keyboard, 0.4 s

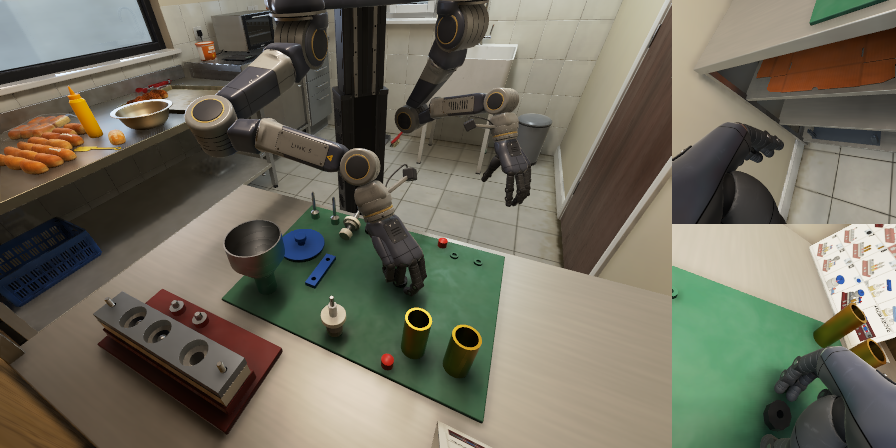R 105 474 410, 0 100 -1, 54 -1 -84, 42, tips 15 18 125, 24 75 126, 6 76 125, -10 40 66, -21 39 60. L 434 489 734, -2 100 9, -26 -9 96, 96, tips 15 12 123, 21 -106 124, 4 -106 125, -13 -107 122, -28 -104 102. Base. Camera 1321, -3 63 78, 100 6 0

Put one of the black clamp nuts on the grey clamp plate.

R> d1 f1 x11 thumb 0 8 0 index 0 -9 0 middle 0 -8 0
